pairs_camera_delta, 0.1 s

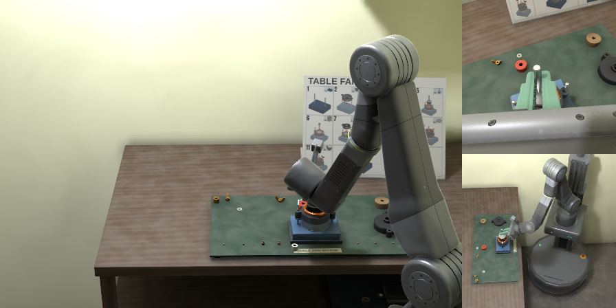R 215 83 1929, 22 13 97, 96 11 -24, 7. Camera 1965, 0 -89 -46

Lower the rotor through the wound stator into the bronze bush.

position x=+1 y=+2 z=+1 rotation rx=+0.1 ry=+0.0 rz=+0.0 grip=-7
